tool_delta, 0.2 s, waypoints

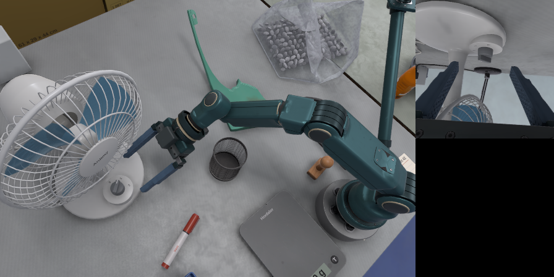R -94 617 209, -69 59 -41, 51 0 -86, 80. Camera 710, 9 90 43, 99 -10 0

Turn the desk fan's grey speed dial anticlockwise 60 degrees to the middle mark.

R498500459500509500500
